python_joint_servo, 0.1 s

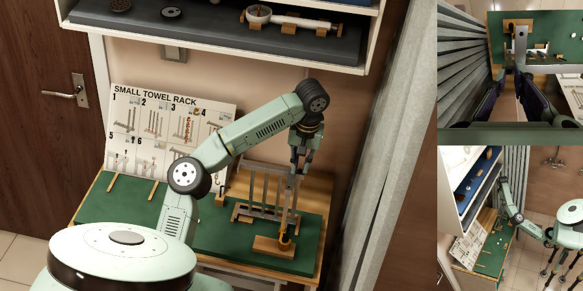R joints -6 119 79 58 70 114 124, 734 -262 280, 0 0 -100, 5 100 0, 17. Torso joints 608. Base. Camera -354 -265 1375, 71 15 -69, 22 -97 1
arm.servo_j([-0.105, 2.081, 1.374, 1.005, 1.213, 1.990, 2.161])
arm.gripper.move(0.017)
torso.move(0.608)
base.move(0.000, 0.000, 0.000)

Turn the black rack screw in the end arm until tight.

arm.servo_j([-0.122, 2.108, 1.415, 1.018, 1.165, 1.965, 1.627])
